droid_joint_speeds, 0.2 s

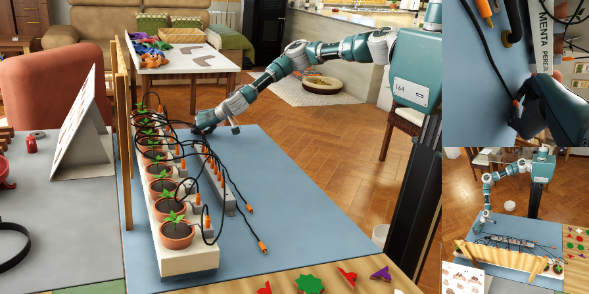R joints 56 65 -87 78 17 -48 45, 567 -533 800, -3 -63 -78, 100 -5 1, 1, tips 17 36 106, 19 59 107, 7 44 72, -10 40 65, -21 40 58. Torso joints 715. Base. Camera 998 841 1414, -32 -85 -42, -94 33 5

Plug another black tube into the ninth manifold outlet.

[0.02, 0.03, 0.02, 0.05, 0.04, -0.02, -0.01, 0.99, 0.004, 0.028, -0.019, 0.007, -0.025, -0.019, 0.000, 0.000, -0.007, 0.000, 0.000, -0.007, 0.001, 0.000, -0.007, 0.000, 0.000, 0.000, 0.00]
